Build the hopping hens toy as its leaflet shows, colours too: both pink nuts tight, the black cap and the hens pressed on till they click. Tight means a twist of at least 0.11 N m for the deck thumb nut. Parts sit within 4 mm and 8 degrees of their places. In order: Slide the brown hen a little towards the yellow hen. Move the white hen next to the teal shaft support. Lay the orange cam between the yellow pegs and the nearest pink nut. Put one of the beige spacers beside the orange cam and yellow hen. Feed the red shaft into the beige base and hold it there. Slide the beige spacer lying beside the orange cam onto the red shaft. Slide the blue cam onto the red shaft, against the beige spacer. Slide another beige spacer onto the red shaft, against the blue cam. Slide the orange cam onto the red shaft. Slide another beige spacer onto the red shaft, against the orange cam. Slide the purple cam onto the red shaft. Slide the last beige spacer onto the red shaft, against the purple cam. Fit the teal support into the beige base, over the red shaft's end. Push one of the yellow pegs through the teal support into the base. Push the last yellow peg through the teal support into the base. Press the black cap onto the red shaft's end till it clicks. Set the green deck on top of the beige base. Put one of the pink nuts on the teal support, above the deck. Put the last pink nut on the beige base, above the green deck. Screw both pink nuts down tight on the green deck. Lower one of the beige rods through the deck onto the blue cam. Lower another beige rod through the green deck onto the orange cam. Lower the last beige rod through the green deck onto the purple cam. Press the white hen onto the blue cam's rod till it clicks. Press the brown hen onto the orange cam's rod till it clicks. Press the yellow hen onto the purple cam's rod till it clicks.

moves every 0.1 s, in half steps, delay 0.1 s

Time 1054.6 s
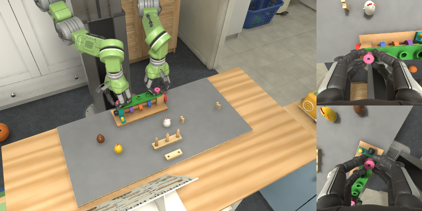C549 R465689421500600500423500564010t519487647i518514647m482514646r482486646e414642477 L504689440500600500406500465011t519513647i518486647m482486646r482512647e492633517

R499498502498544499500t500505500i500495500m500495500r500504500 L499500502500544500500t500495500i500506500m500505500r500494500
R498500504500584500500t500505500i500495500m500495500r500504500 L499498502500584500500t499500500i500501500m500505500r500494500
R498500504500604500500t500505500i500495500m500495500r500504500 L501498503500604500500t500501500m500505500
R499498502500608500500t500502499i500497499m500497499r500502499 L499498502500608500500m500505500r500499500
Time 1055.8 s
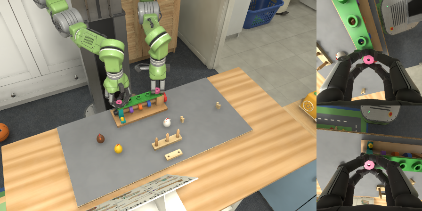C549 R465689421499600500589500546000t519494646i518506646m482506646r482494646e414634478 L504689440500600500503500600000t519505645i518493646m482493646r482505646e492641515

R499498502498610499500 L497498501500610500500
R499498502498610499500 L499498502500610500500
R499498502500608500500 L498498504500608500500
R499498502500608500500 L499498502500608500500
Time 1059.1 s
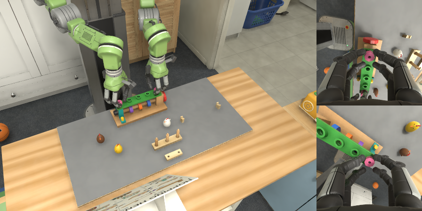C549 R465686421500600500461500408017t518484646i518516646m482516646r482484647e413630478 L503686441500600500561500421017t518516647i518484646m482484647r482516647e493648514

R499498502500392500500 L499498502500392500500
R499498502500390500500 L499498502500390500500
R499498502500390500500 L499498502500390500500
R499500502500390500500 L499498502500392500500
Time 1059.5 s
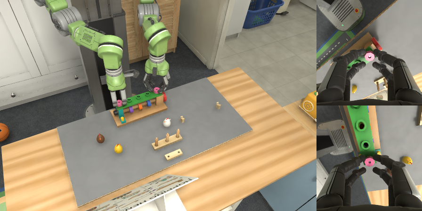C549 R465686421500600500537500407017t518484646i518516646m482516646r482484647e413633478 L503686441500600500599500487017t518516647i518484646m482484647r482516647e492643515

R499498502500392500500e504522495 L499498502500392500500
R499500502500392500500 L499500502500392500500
R499498502500392500500 L499500502500392500500
R499498502500390500500 L499498502500390500500
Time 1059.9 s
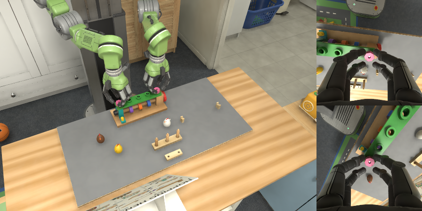C549 R465686421500600500592500461017t518484646i518516646m482516646r482484647e414637477 L503686441500600501579500561017t518516647i518484646m482484647r482516647e492639515

R499498502500390500500 L499498502498390499500
R499500502500392500500 L499498502498390499500
R499500502500392500500e504522497 L499498502500392500500
R499498502500392500500 L499498502500392500500
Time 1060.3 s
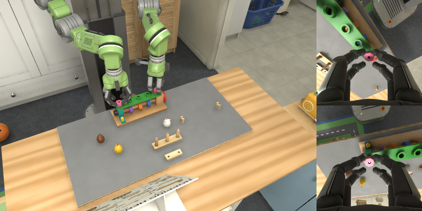C549 R465686421500600501593500538017t518484646i518516646m482516646r482484647e414640477 L503686441500600500512500599017t518516647i518484646m482484647r482516647e492634516

R499500502500392500500e504508497 L499500502500392500500e499492502
R499498502498390499500 L499498502498392499500
R499500502498390499500e499504502 L499498502498390499500e500496500
R499498502500392500500e500498500 L499498502500390500500e501504498
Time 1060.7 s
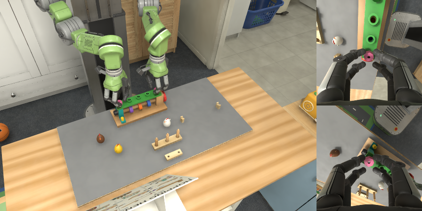C549 R465686421500600500539500592017t518484646i518516646m482516646r482484647e415643477 L504686441500600500439500579017t518516647i518484646m482484647r482516647e492632517

R499498502499392502500 L499500502500392500500
R499500502500390500500e503504499 L499500502500392500500e500504500
R499502502500390500500 L499502502498390499500
R499506502500398500500e501504498 L499504502498398499500e500502500
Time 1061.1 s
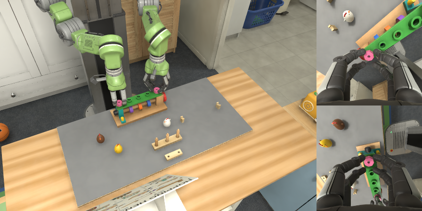C549 R465686421500600500462500593017t518484646i518516646m482516646r482484647e415643476 L503686441500600500401500513017t518516647i518484646m482484647r482516647e492632517

R499508502498434499500 L499510502500434500500
R499512502 L499512502
R499512502 L499512502500496500500
R499510502 L499510502
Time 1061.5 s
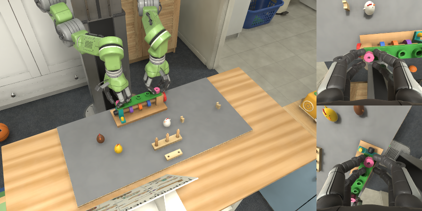C549 R465688421500600500423500564017t518484646i518516646m482516646r482484647e415644477 L504688441500600500407500465017t518516647i518484646m482484647r482516647e492632517

hold
R499500502500500500500
hold
hold
Rt500502500i500498500m500498500r500503500 Lt500496500i500502500m500503500r500497500
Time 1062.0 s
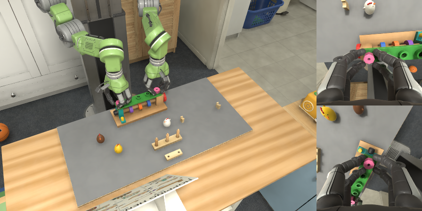C549 R465689421500600500423500564017t518484646i518516646m482516646r482484647e414645477 L504689441500600500406500465017t518516647i518484646m482484647r482516647e492633517

Rt500504500i500495500m500496500r500505500 Lt500494500i500505500m500505500r500495500
Rm500496500r500505500 Lt500494500m500505500
R499500502500508500500t500504500i500495500m500495500r500505500 L499500502500508500500t500494500i500505500m500505500r500495500
R499500502500544500500t500504500i500495500m500495500r500505500 L499500502500544500500t500494500i500505500m500505500r500495500
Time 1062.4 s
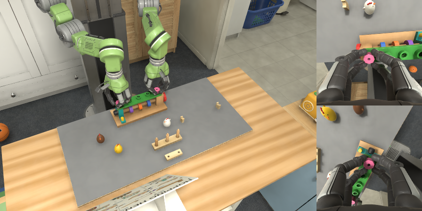C549 R465689421500600500424500565009t518488646i518512646m482513646r482488647e414645477 L504689441500600500406500465007t518510647i518488646m482488647r482512647e492633517

R499498502500584500500t500504500i500495500m500495500r500505500 L499500502500582500500t500494499i500505500m500505500r500495500
R499498502500604500500t500499500i500495500m500495500r500505500 L499498502500604500500i500505500m500505500r500495500
R499500502500608500500i500500499m500495500r500504500 L499498502500610500500i500502499m500502499r500498499
R499500502500608500500t500503499i500496498m500497498r500504498 L499498502500610500500t500495498i500507497m500507497r500494497
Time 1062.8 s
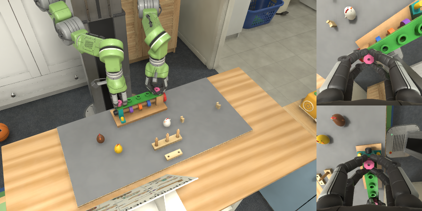C549 R465689421500600500472500596004t518489647i518509647m482508647r482493647e414643477 L504689441500600500403500523000t519506647i518491647m482492647r482508647e492634517

R499500502500610500500t500508497i500491496m500493496r500508496 L499500502500608500500t500491496i500512494m500511494r500489494
R499498502500610500500t500512495i500486494m500488493r500512493 L499498502500608500500t500491495i500514493m500513493r500488494
R499498502500610500500r500511494 L499498502500610500500t499491496r500488495
R499496502500608500500t500507497r500512494 L497498501500610500500
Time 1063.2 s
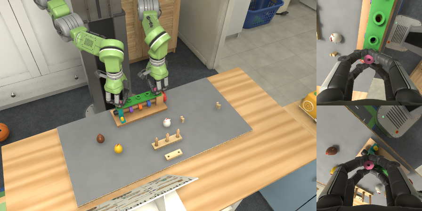C549 R465689421500600500548500588000t519494645i518505645m482506645r482495646e414639478 L504689441500600500447500585000t519503646i518492646m482495645r482506646e492637516

R499498502500608500500m500489495 L497498501500610500500
R499498502498608499500 L499498502500608500500r500488494
R499498502500610500500 L499498502500608500500t500492496i500514494m500512495
R499498502500610500500 L499498502500610500500
